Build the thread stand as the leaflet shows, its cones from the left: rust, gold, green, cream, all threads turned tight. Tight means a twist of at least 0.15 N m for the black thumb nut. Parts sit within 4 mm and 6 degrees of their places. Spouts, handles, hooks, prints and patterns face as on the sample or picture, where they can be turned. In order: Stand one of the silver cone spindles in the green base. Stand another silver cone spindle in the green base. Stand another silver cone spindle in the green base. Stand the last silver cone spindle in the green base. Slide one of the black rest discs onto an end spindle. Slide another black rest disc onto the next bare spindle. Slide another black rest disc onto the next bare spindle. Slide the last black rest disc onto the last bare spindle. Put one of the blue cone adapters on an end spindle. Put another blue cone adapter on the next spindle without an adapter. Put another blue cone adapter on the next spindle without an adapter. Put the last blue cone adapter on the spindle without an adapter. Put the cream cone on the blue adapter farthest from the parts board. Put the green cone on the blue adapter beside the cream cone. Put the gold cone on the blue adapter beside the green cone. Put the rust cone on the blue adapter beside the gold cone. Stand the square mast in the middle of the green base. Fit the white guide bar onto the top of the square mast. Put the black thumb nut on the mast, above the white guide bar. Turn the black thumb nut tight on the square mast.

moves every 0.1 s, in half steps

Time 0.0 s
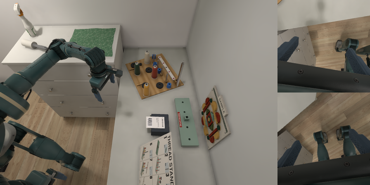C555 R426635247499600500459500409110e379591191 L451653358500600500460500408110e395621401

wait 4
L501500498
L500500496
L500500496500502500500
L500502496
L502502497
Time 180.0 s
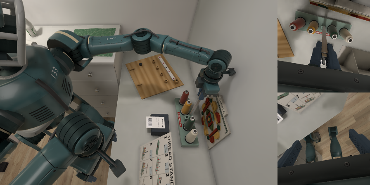C555 R465623273499600500459500409110e414582220 L561650343500600501499501400012e496599382

L500506500
hold
hold
L497500501
L496504500
L493506500
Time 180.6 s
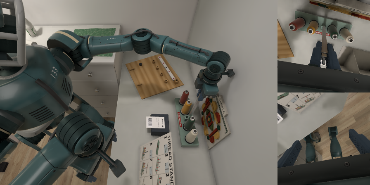C555 R465623273499600500459500409110e414582220 L560651343500600501499501400012e496599382

L493508500
L493508500499498497500
L493508500
L493506500
L494506499
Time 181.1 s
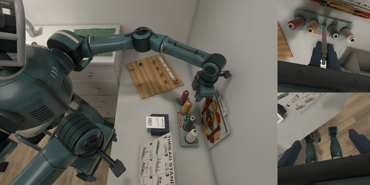C555 R465623273499600500459500409110e415582220 L558653343501600501500501400012e497600387

L496508500
L495510501
L495510501
L496510500
L497510498
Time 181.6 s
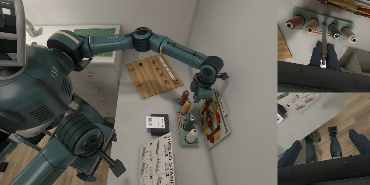C555 R465623273499600500459500409110e415582220 L557656343501600501500501400012e497602389

L498510499
L500510500
L502512501
L502510501
L500510500
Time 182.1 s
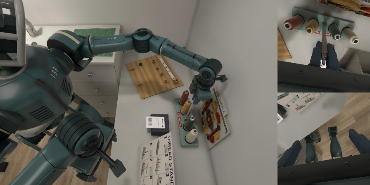C555 R465623273499600500459500409110e414582220 L557659343501600501500501400012e497603389

L500510500499500497500
L500512500
L503512499
L503510499501500498500
L501510498
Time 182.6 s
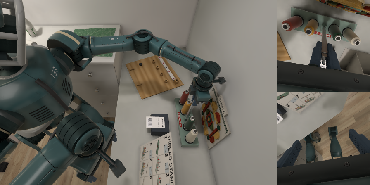C555 R465623273499600500459500409110e414582220 L557662343501600501500501400012e497605389

L500510500
L502510501
L502506501
hold
hold
hold
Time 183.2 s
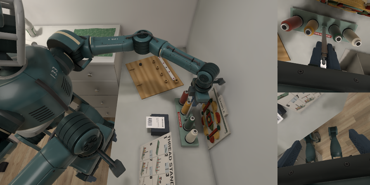C555 R465623273499600500459500409110e415582220 L557663343501600501500501400012e497606389

L500502500500500500512
L500500500
hold
L500494500
L500478500
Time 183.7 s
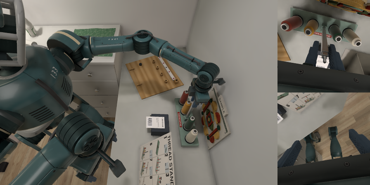C555 R465623273499600500459500409110e414582220 L557663343501600501500501400024e497605389

L500460500
L500438500e498466496
L499428502e499462495
L496434514500504500500e498468508
L495450535500508500500e493474531
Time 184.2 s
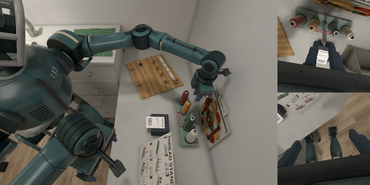C555 R465623273499600500458500409110e414582220 L556648344501600501499501400024e496598389

L491476565500514500500e489486564
L486498589500520500500e488502586
L483520605499524502500e482514595
L484536607499528502515
L484546603502532501500
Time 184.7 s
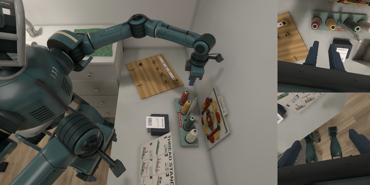C555 R465623273499600500459500409110e414582220 L553649367501600500480501402025e492599411

L486550601502534501500
L484554600500534500500
L485556598500536500500
L484558596500538500500
L486560592502538501500
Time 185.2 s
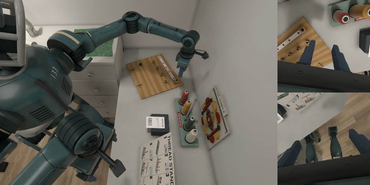C555 R465623273499600500459500409110e414582220 L549663393501600500450501413039e483606429

L486562592502538501500e467516543
L486562592500538500500e469512540
L485564594500536500500e469512535
L484566593500536500500
L485566591500536500500
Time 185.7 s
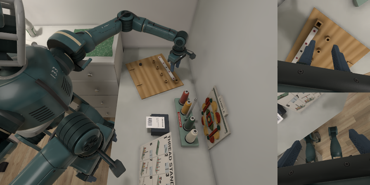C555 R465623273499600500458500409110e414582220 L545680418500600501424500435039e474610439

L486566592500534500500
L487566591502532501500
L487566591502530501500
L487562583500526500500
L488558574501520498500
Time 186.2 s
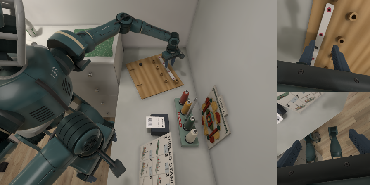C555 R465623273499600500459500409110e414582220 L541697442499600501409499459039e471615442

L492546556501514498500
L496534537500508500500
L498518520500504500500
hold
hold
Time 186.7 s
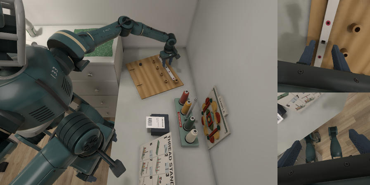C555 R465623273499600500458500409110e414582220 L539705451499600501406500466039e472618441

hold
L503514499
L502526501
L500530500
L500526500
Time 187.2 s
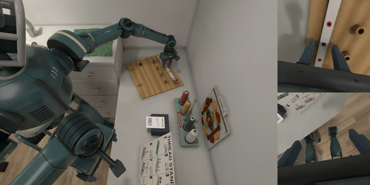C555 R465623273499600500459500409110e415582220 L539709451499600501406500465039e473620439

L501522498
L500516500
hold
hold
hold
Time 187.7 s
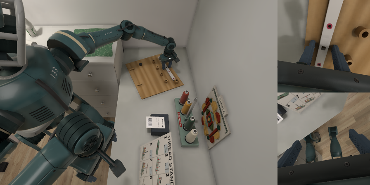C555 R465623273499600500459500409110e415582220 L539712451499600501406500465039e474622438

L500500500500500500476
hold
hold
hold
hold
hold
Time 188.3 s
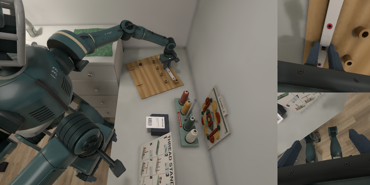C555 R465623273499600500459500409110e415582220 L539712451499600501406500465020e474622438

L500490500500500500494
L500472500
L501448494500502500500
L505426484500504500500e485460521
L506414471500504500500
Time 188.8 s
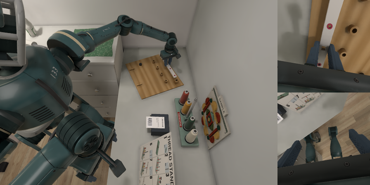C555 R465623273499600500458500409110e415582220 L540700448500600501406500467020e472617441

L508408456500506500500
L511410443500506500500
L514412434500508500500
L514420427499508502500
L515424420499508502500
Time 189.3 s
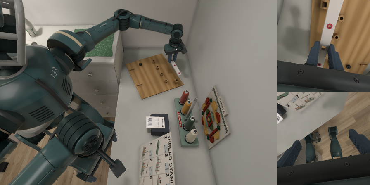C555 R465623273499600500459500409110e415582220 L544677432500600501404500473020e470610443

L517428417500508500500
L517430417500510500500
L518432413500510500500e531478468
L518436413500510500500e534476462
L519438411500510500500e535476458
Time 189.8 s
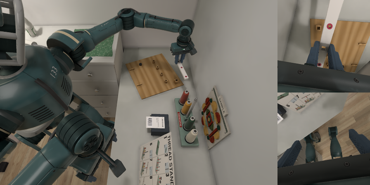C555 R465624273499600500458500409110e415582220 L549659409500600502402500481020e477605436

L517440410499510502500
L518442408499510502500
L518446408500510500500
L520448405500510500500
L519450404500510500500
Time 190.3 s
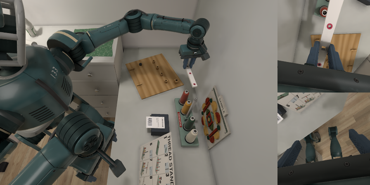C555 R465623273499600500459500409110e415582220 L554645385499600501400499490020e487600421

L520454402500508500500
L521458400498508499500e528472414
L520466398498508499500
L522474394501508498500
L522490399501506498500
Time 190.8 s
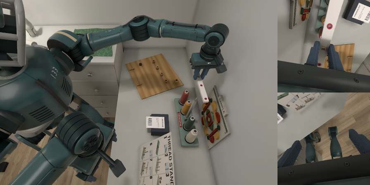C555 R465623273499600500459500409110e415582220 L559636358500600501400500497020e495594397

L519508406500506500500
L515520429
L511524451
L507520474501502498500
L502510489
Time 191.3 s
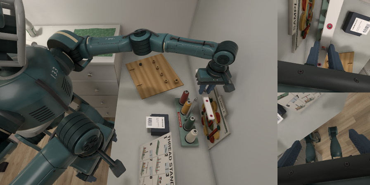C555 R465623273499600500459500409110e415582220 L562640343500600502400500500020e496596376

L501502498
hold
hold
L491514499498500499500
L482530499
